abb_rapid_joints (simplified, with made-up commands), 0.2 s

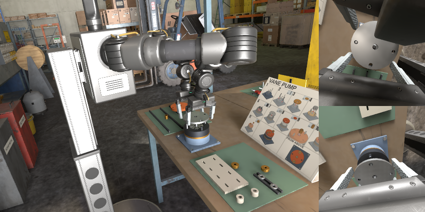R joints 92 49 -111 131 -63 -11 84, 391 -256 132, 2 19 -98, -99 11 0, 110. L joints 91 -19 -106 83 -62 1 98, 399 -176 132, -2 -20 -98, -100 8 0, 110. Torso joints 839. Base. Camera -148 -1005 575, 39 85 -37, 89 -45 -11
T_ROB_R: MoveAbsJ [92.5,49.3,-111.3,130.7,-63.0,-10.5,83.7], v10, fine, tool0;
T_ROB_R: g_MoveTo 110.0;
T_ROB_L: MoveAbsJ [90.5,-19.2,-106.0,83.0,-62.3,1.0,98.3], v10, fine, tool0;
T_ROB_L: g_MoveTo 110.0;
Set_torso [839.2];
Set_base [0.0,0.0,0.0];

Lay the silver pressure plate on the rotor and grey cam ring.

T_ROB_R: MoveAbsJ [89.4,49.1,-110.9,129.1,-59.5,-11.7,80.5], v80, fine, tool0;
T_ROB_R: g_MoveTo 109.4;
T_ROB_L: MoveAbsJ [88.3,-19.1,-106.6,82.3,-59.0,-1.4,96.9], v80, fine, tool0;
Set_base [0.1,0.0,0.0];
